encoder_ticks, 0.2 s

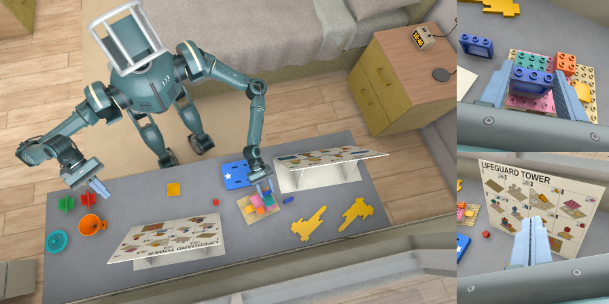R joints 96 76 -52 119 -96 81 31, 464 -314 418, 80 18 -58, 22 -98 1, 0. L joints 72 40 -83 80 -147 41 57, 698 223 91, 82 -8 -57, -9 -100 1, 47. Torso joints 295. Base. Camera 832 -37 1256, -32 17 -93, 51 86 -2
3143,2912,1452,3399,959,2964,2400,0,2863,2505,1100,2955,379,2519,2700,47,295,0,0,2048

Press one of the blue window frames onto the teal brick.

3143,2910,1451,3397,958,2964,2400,5,2857,2499,1097,2943,378,2515,2697,34,295,0,0,2048
